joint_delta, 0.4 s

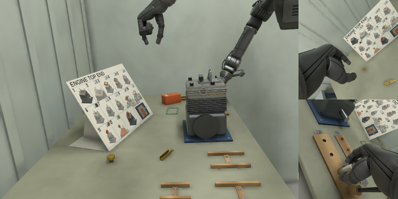R joints 59 67 -120 92 17 5 44, 373 -317 783, 0 1 -100, 66 75 0, 32, tips 13 17 104, 17 61 105, 3 61 105, -11 62 102, -23 64 92. L joints 87 78 -83 133 61 -73 59, 453 269 1136, 0 0 -100, -100 0 0, 14, tips 12 -21 104, 13 -59 106, 5 -37 62, -8 -33 55, -18 -33 50. Torso joints 835. Base. Camera 113 1000 1184, 43 -86 -27, -90 -43 -8

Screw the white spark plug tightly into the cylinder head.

R475479511465499521487499t500500500m500501500r500500500l500500500 L500500500500500500500501t500500500i499500500m500500500r500500500l500500499 B500500500
